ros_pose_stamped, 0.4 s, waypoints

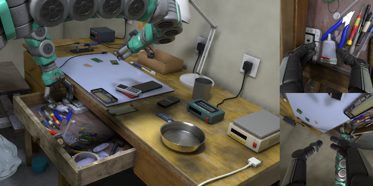R 806 3 307, 3 82 -58, -87 -27 -42, 20, tips 0 -19 145, 12 18 146, -12 18 146. L 665 184 54, 25 -23 -94, -96 3 -26, 55, tips 0 37 146, 12 -35 147, -12 -35 147. Camera -89 -835 705, 71 57 -42, 66 -74 12
right_pose: {position: {x: 0.8056, y: 0.0034, z: 0.3069}, orientation: {x: -0.766, y: 0.448, z: 0.220, w: 0.405}}
right_gripper: {position: 0.0196}
right_thumb: {thumb_x: 0.0000, thumb_y: -0.0188, thumb_z: 0.1455}
right_index: {index_x: 0.0115, index_y: 0.0179, index_z: 0.1465}
right_middle: {middle_x: -0.0115, middle_y: 0.0179, middle_z: 0.1465}
left_pose: {position: {x: 0.6648, y: 0.1844, z: 0.0539}, orientation: {x: -0.675, y: 0.718, z: -0.171, w: 0.013}}
left_gripper: {position: 0.0552}
left_thumb: {thumb_x: 0.0000, thumb_y: 0.0369, thumb_z: 0.1460}
left_index: {index_x: 0.0115, index_y: -0.0354, index_z: 0.1468}
left_middle: {middle_x: -0.0115, middle_y: -0.0354, middle_z: 0.1468}

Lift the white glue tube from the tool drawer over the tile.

right_pose: {position: {x: 0.8056, y: 0.0036, z: 0.3069}, orientation: {x: -0.766, y: 0.448, z: 0.221, w: 0.405}}
right_gripper: {position: 0.0192}
right_index: {index_x: 0.0115, index_y: 0.0176, index_z: 0.1466}
right_middle: {middle_x: -0.0115, middle_y: 0.0176, middle_z: 0.1466}
left_pose: {position: {x: 0.6665, y: 0.1807, z: 0.0351}, orientation: {x: -0.675, y: 0.717, z: -0.171, w: 0.014}}
left_thumb: {thumb_x: 0.0000, thumb_y: 0.0368, thumb_z: 0.1460}
left_index: {index_x: 0.0115, index_y: -0.0352, index_z: 0.1469}
left_middle: {middle_x: -0.0115, middle_y: -0.0352, middle_z: 0.1469}
